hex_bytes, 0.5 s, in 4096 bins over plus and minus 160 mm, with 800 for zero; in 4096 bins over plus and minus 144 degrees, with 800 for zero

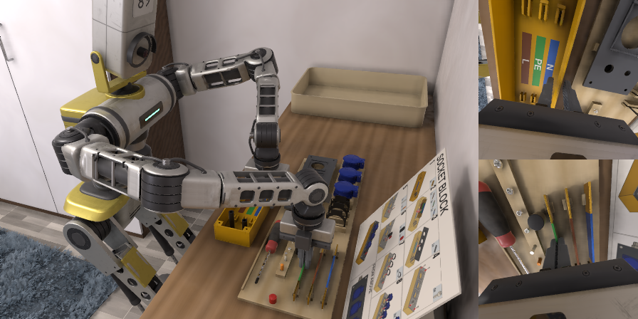R 126 676 664, 0 100 0, 93 0 -37, 2. L 53 671 888, 0 100 0, 93 0 -36, 20. Base. Camera 707, -2 51 86, 100 4 0

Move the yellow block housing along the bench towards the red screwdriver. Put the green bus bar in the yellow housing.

800800800800800800FF588182351F802800792751800800800
